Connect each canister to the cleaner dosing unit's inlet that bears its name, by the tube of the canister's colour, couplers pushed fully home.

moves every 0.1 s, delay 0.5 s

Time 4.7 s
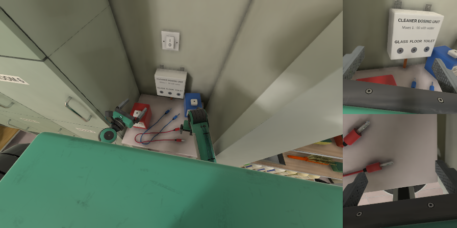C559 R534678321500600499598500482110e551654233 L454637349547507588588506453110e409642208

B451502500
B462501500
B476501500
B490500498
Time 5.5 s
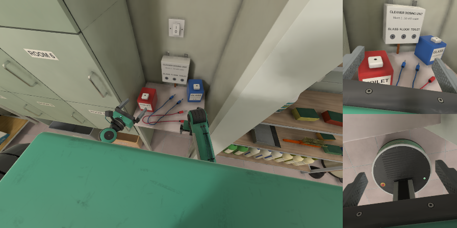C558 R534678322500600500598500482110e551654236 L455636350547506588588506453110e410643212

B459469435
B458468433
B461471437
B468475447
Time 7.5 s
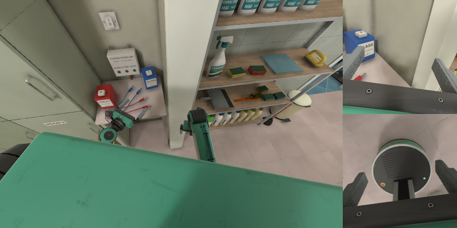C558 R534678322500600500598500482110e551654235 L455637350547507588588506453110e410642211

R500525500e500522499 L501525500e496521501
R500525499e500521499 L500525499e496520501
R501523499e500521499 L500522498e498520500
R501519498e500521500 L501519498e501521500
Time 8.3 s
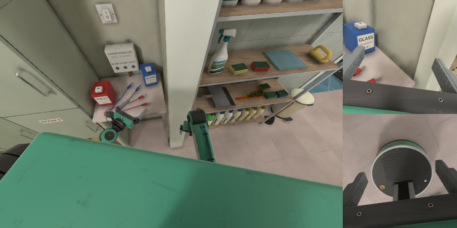C558 R534680322500600500598500482110e551655234 L454639350547507588588506453110e408643210

R500508499e499515502 L501507499e506518500
Re499506502 L501501498e504508500
hold
hold
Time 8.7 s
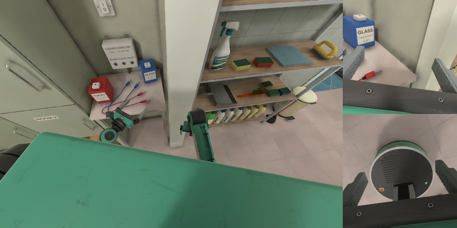C558 R534680322500600500598500482110e551655235 L455639350547507588588506453110e408643211

hold
hold
hold
L501499500501500502500
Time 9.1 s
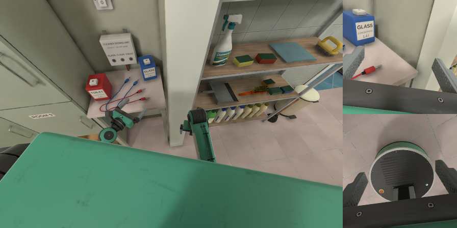C558 R534678322500600500598500482110e551654235 L455636350547507588588506453110e410642210

L501498502503500504500
L502496504505500507500e495501506
L502494505506500510500e494501508
L503493507508500512500e493502510
L503491508510500515500e491502513
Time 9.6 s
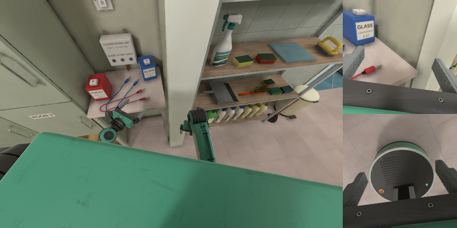C558 R534678322500600500598500482110e551654235 L455637350547507588588507453110e410642211

L503489510512499518500e490502515
L505486510514499520500e489501517
L506483511517500522500
L507480511519500525500
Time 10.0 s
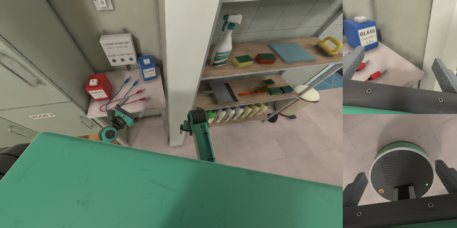C558 R534678322500600500598500482110e551654235 L455635352546505589586523454110e408643214

L508478511521500527500e485499523
L510474510523500528500e481497525
L512472508526500529500e481496527
L515470505528500531500e482496528
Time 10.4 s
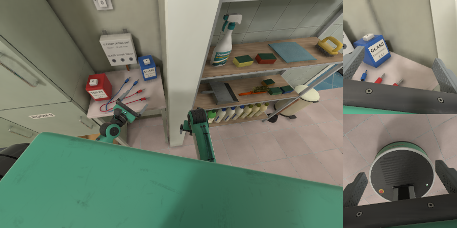C558 R534678322500600500598500482110e551654235 L457629357545500590574556463110e403643221

L518469503530500533500e480494529
L521468499533501534500
L523469495535501534500
L525472491537502534500
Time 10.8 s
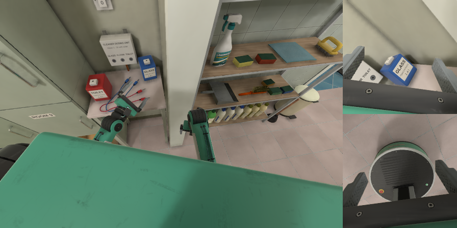C558 R534678322500600500598500482110e551654235 L461619362546489588543589489110e396643231

L528475488538502535500
L529480484539503536500e479484531
L529487480540504536500
L529495478542505536500
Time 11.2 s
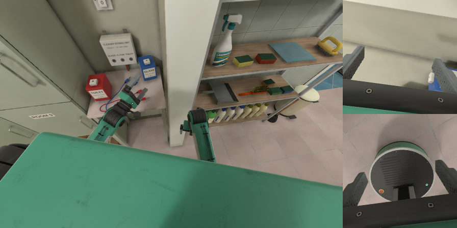C558 R534678322500600500598500482110e551654235 L469606362556474579495594534110e388640243

L526502478543506536500e481479528
L522510478542506536500e482478526
L518518479542507536500e481476525
L512524482541508535500e481474524
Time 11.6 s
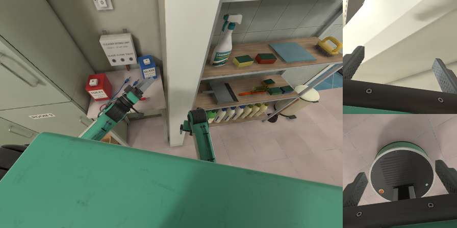C558 R534678321500600500598500482110e551654235 L481598356575469559458546578110e379633256

L505529486540509535500e483473522
L498534491539510535500e484473519
L491536496538510535500e485472517
L485536501536510534500e485472515
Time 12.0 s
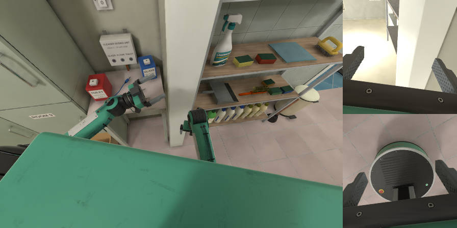C558 R534678321500600500598500482110e551654235 L491602348592484535461468587110e371624267

L478535506534510534500
L472533510532510533500
L468529514530509532500
L465525517528509531500e489476507
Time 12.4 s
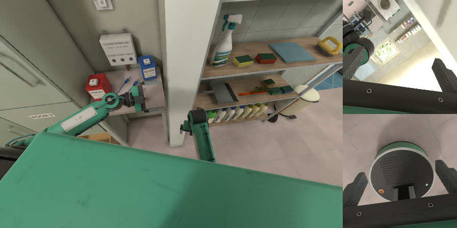C558 R534678321500600500598500482110e551654235 L490616344596518522503415553110e364612275

L462519519525508530500e490476506
L461515520523507528500e491477504
L461510519521507527500e493479503
L463506519518506525500e493482502
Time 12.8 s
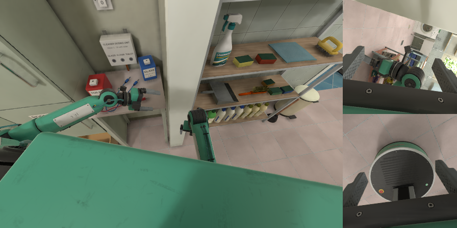C558 R534678321500600500598500482110e551654235 L479630349582551526551414506110e359601279

L465502518516505522500e495484501
L468500516514504520500e495486500
L471498514512504518500e496488500
L476497512510503515500e497490500
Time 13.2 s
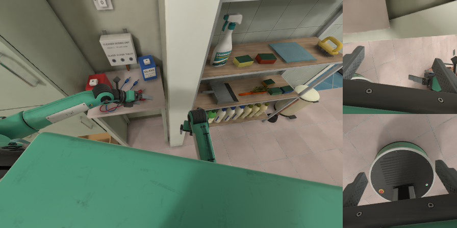C558 R534678321500600500598500482110e551654235 L462638357560570539580447473110e354591281

L480496510508502513500e498493500
L485496507507501510500e498493500
L490497504505501507500e499496500
L494496502
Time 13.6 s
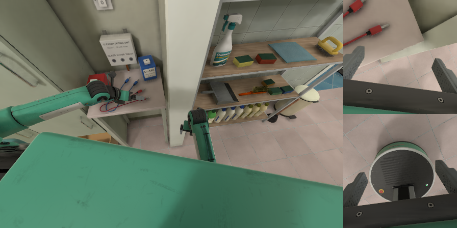C558 R534678321500600500598500482110e551654235 L448638365540576551589480459110e352584281

L498498501501500502500
hold
L501499499500500500500
hold
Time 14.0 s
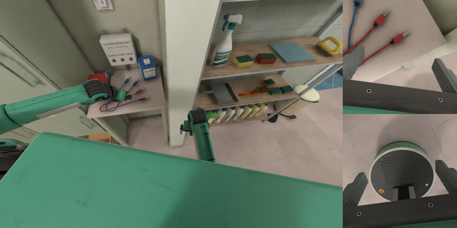C558 R534678321500600500598500482110e551654235 L440637369530575558590498456110e351581281

L501499499500500500460
L501501504500500500460
L499504512500500500460
L497508527500500500476
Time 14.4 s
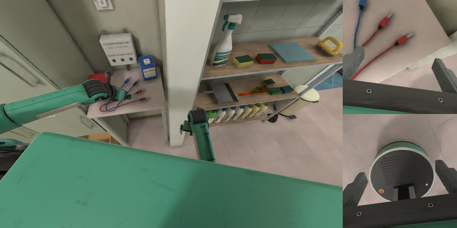C558 R534678321500600500598500482110e551654235 L440637369529575559590500456110e351581281

L496511540
L495512549
L494512553
L494511554
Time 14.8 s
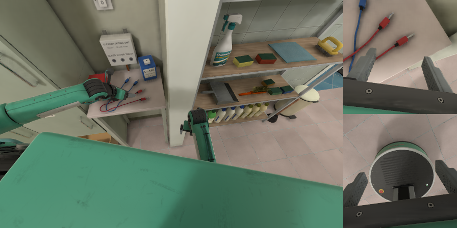C558 R534678321500600500598500482110e551654235 L439638372529576559590500456058e352582282

L493510554e525516530
L493512553e527514531
L493513553e530514531
L495519548e531514529
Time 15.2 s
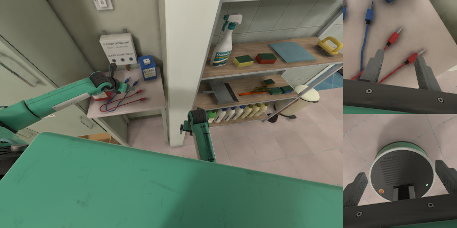C559 R534678321500600500598500482110e551654235 L437643392529576558590499455050e359592290

L495522542
L497521526
L498516512
L499509502
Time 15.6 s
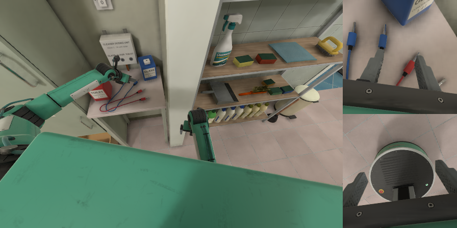C559 R534678321500600500598500482110e551654234 L434649415530576558589499455050e371599303

hold
hold
hold
L501499499
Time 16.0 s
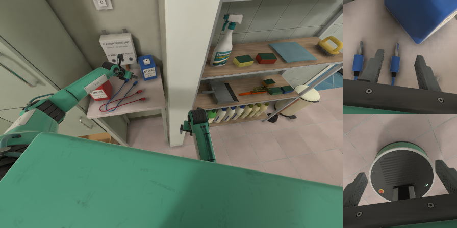C559 R534678321500600500598500482110e551654234 L432658428530576558589499455050e380603310

hold
L501498498
L502497497
hold
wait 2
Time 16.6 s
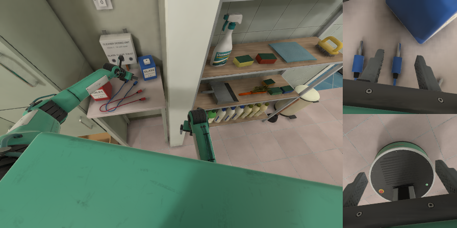C559 R534678321500600500598500482110e551654234 L432659428529576558590500455050e380603310

L500504499500499500485
L500510499
L500516499
L500520499501499501500
L500520499
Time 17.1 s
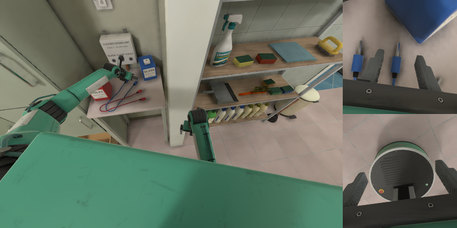C559 R534678321500600500598500482110e551654234 L432659428529576558590500456050e380603310

L501517498
L501512499
L501510498
L501506498
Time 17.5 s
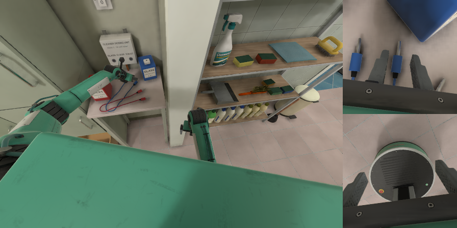C559 R534678321500600500598500482110e551654234 L432664428529576559590500456035e382606310

L501503499
hold
hold
L500499499500500500500
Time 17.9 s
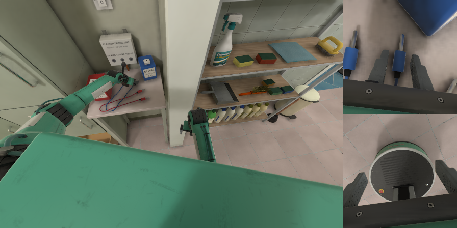C559 R534678321500600500598500482110e551654234 L432671428528575559590500457035e384608310

L501499498500500500465
hold
hold
hold
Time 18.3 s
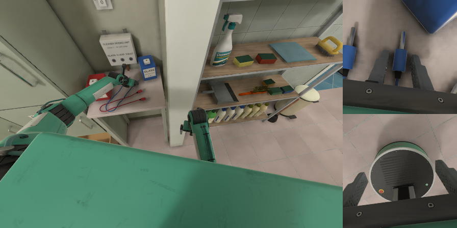C559 R534678321500600500598500482110e551654234 L432673428528575559590500457035e385609310

hold
hold
L500498499500501501500
L500497499501503503500
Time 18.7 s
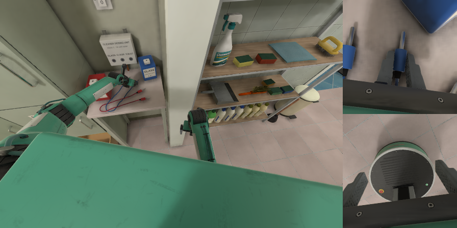C559 R534678321500600500598500482110e551654234 L432673428528575559590500457018e385609310

L500495499501506506500
L501493498501509509500
L502491498502511512500
L502490498503513513500
L503489498502514513500
L502488498502514514500
